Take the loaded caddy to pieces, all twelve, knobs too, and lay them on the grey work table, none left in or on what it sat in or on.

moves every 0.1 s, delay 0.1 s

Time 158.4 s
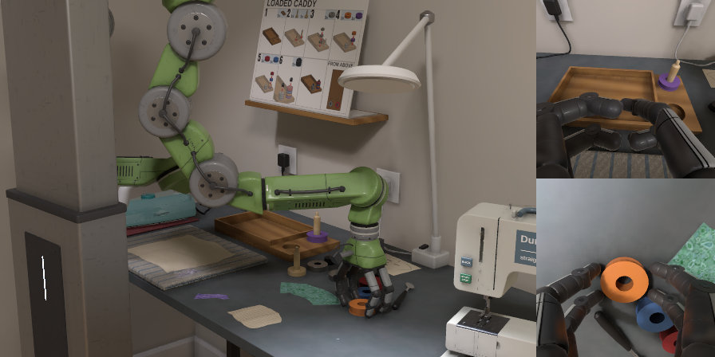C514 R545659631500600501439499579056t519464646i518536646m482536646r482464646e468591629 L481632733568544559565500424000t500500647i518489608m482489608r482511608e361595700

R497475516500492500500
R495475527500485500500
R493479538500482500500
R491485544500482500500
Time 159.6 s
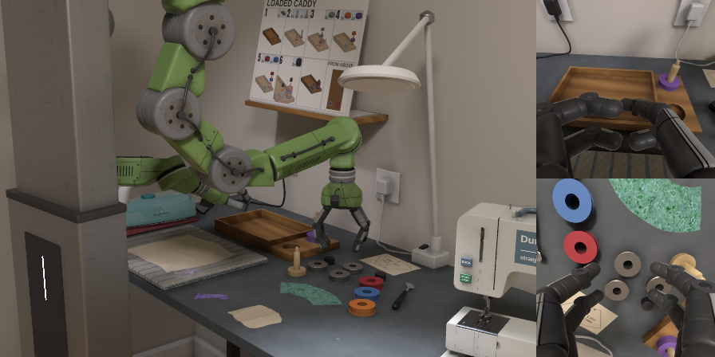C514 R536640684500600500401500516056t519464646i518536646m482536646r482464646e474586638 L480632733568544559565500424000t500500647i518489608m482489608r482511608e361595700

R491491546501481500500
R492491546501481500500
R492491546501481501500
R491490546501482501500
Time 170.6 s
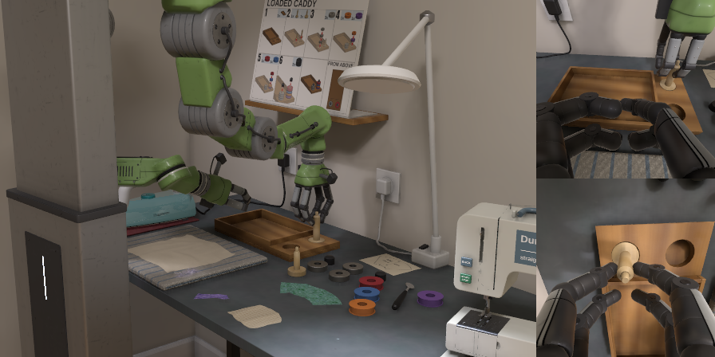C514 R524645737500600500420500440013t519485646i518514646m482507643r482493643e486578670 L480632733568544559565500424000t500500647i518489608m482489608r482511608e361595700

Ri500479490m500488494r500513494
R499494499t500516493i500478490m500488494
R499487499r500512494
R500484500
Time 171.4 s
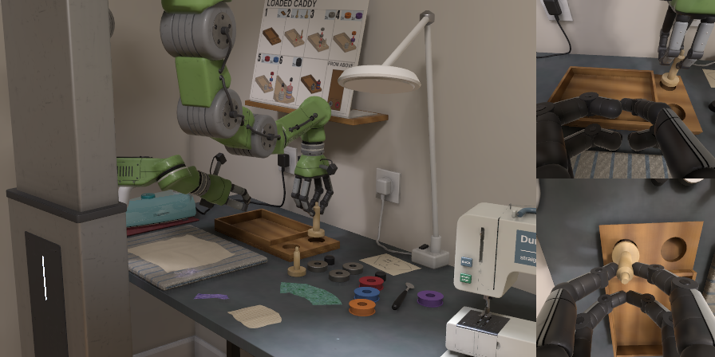C514 R524639737500600500420500440012t519486646i518514646m482506642r482495643e485576670 L480632733568544559565500424000t500500647i518489608m482489608r482511608e361595700

hold
R501495485
R504492469
R506493457
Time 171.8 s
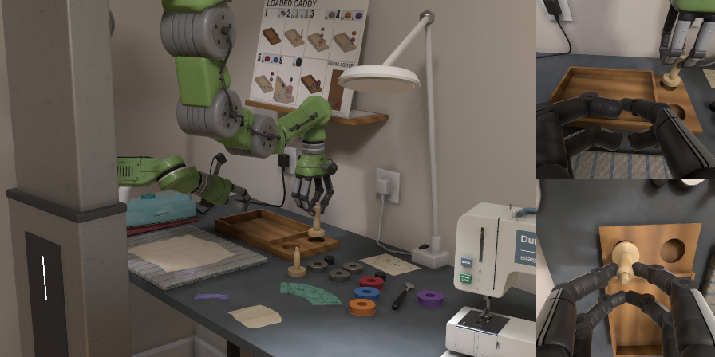C514 R524637733500600500420500440012t519486646i518514646m482506642r482495643e484578665 L481632733568544558565500424000t500500647i518489608m482489608r482511608e361595700

R508495450
R509497447
R509498446
R508499446
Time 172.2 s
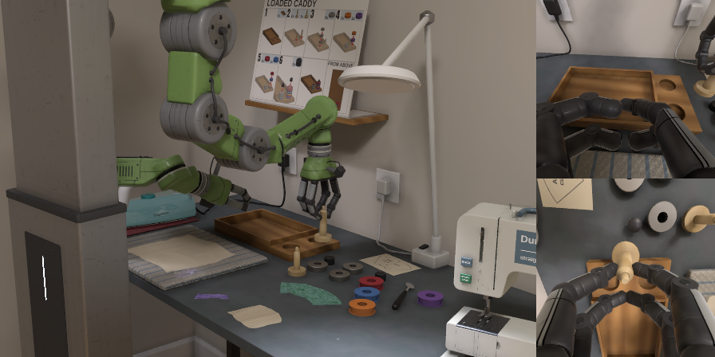C514 R528635709500600501420501440012t519486646i518514646m482506642r482495643e479581650 L480632733568544559565500424000t500500647i518489608m482489608r482511608e361595700

R508498446e486498471 Le499500500
R508498447
R508499446
R508501446
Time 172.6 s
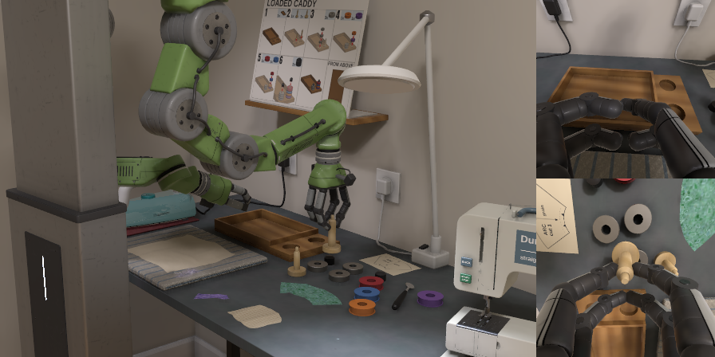C514 R531635689500600501420500440012t519486646i518514646m482506642r482495643e472581638 L480632733568544559565500424000t500500647i518489608m482489608r482511608e361595700

R508505448
R507515457
R505524467
R502524480
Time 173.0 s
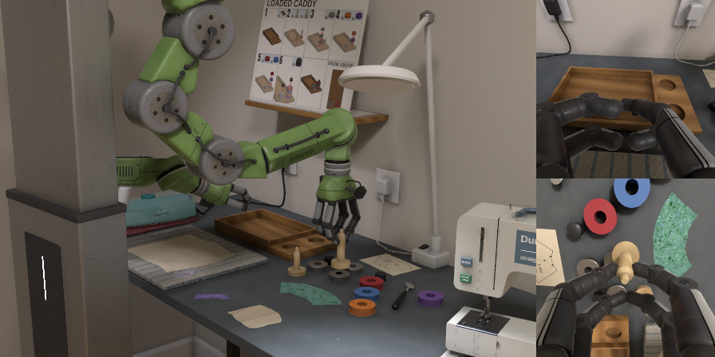C514 R535641667499600501420500440012t519486646i518514646m482506642r482495643e467583632 L480632733568544559565500424000t500500647i518489608m482489608r482511608e361595700

R500520492t500512495i500483493m500491496r500509496
R500512497t500504499i500494498m500497499r500503499
R500505499t500499500i500501500m500501500r500499500
Rt500499500i500501500m500501500r500499500
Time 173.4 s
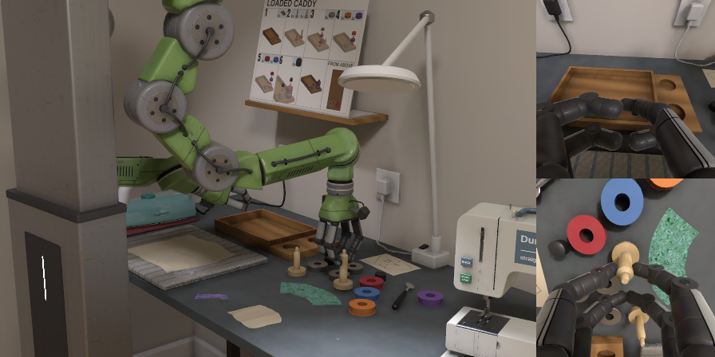C514 R535647665499600500420500439014t519485646i518515646m482507643r482494643e466585631 L480632733568544559565500424000t500500647i518489608m482489608r482511608e361595700

R499500500t500498500i500501500m500502500r500498500
Rt500498500i500502500m500502500r500498500
Rt500497500i500504500m500503500r500497500
Ri500503500m500505501r500495501
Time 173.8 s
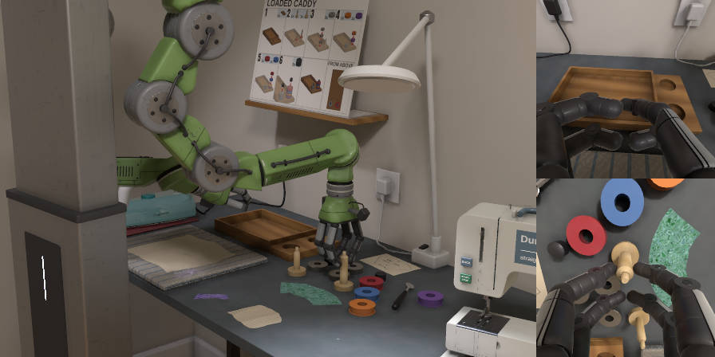C514 R535647665500600500420500440021t519481646i518519646m482510643r482491643e466585631 L480632733568544559565500424000t500500647i518489608m482489608r482511608e361595700

Ri500502500m500507502r500492502
Rt500499500i500501500m500508502r500491502
R499493500t500499500i500501500m500507502r500492502
R499483500i500501500m500505502
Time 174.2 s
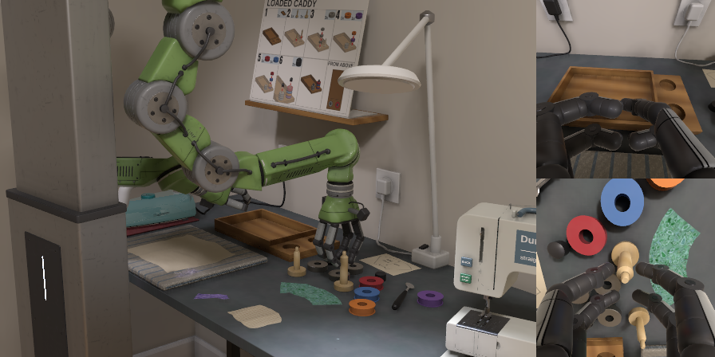C514 R535645665500600500420500440024t519480646i518520646m482518645r482481646e466584631 L480632733568544559565500424000t500500647i518489608m482489608r482511608e361595700

R500471499r500497501
R500461499m500502501
R499455500
R499455500
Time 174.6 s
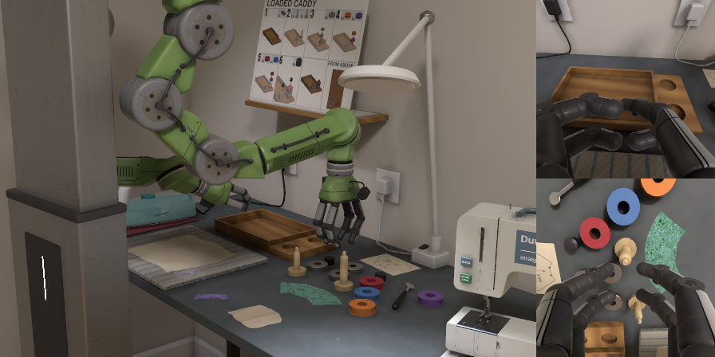C514 R535630665500600500420501440025t519480646i518521646m482521647r482480646e466579631 L480632733568544559565500424000t500500647i518489608m482489608r482511608e361595700

R500462500
R500471500
R500481500
hold
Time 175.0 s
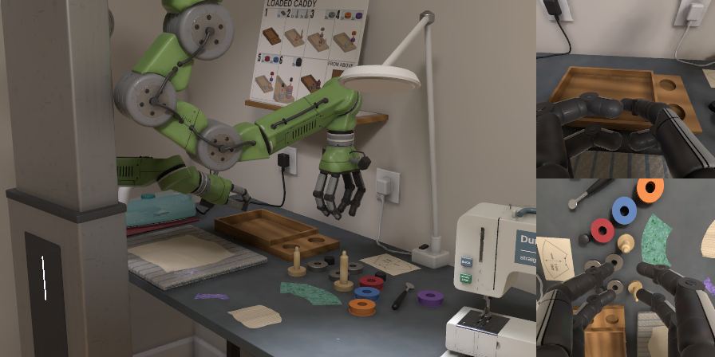C514 R535617665500600500420500440025t519480646i518521646m482521647r482480646e468573632 L480632733568544559565500424000t500500647i518489608m482489608r482511608e361595700

Re502501501
hold
hold
hold
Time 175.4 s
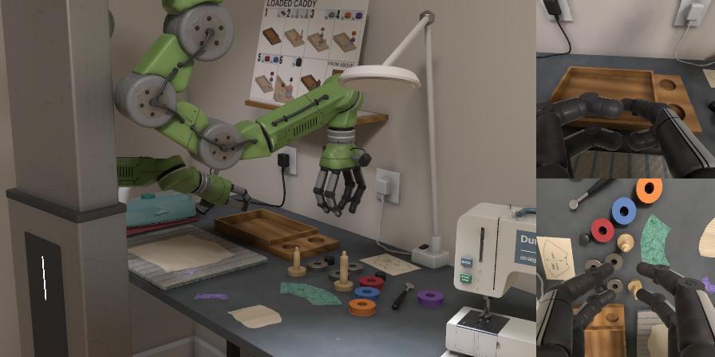C514 R535617665500600500420500440025t519480646i518521646m482521647r482480646e468574632 L480632733568544559565500424000t500500647i518489608m482489608r482511608e361595700

hold
hold
R498500500
hold
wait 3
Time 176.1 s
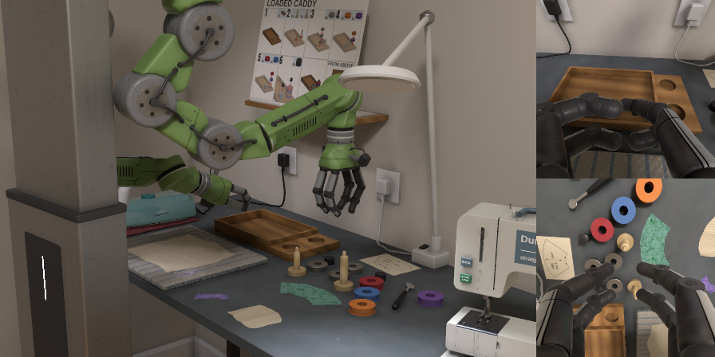C514 R535617665500600500420500440025t519480646i518521646m482521647r482480646e468574632 L480632733568544559565500424000t500500647i518489608m482489608r482511608e361595700

hold
hold
hold
hold
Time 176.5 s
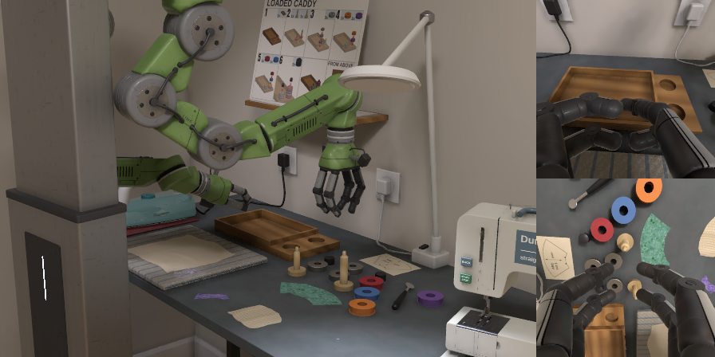C514 R535617665500600500420500440025t519480646i518521646m482521647r482480646e468574632 L480632733568544559565500424000t500500647i518489608m482489608r482511608e361595700

hold
hold
hold
hold
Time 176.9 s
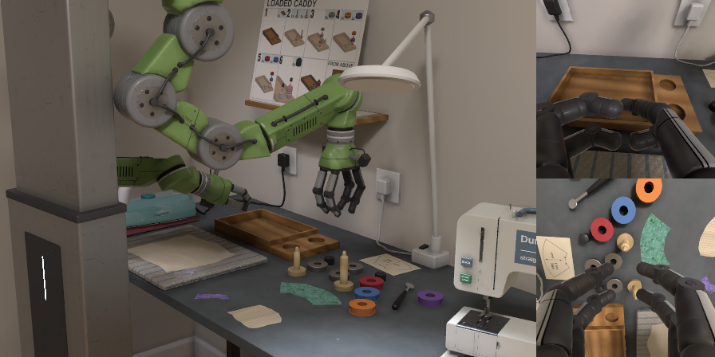C514 R535617665500600500420500440025t519480646i518521646m482521647r482480646e468574632 L480632733568544559565500424000t500500647i518489608m482489608r482511608e361595700

done
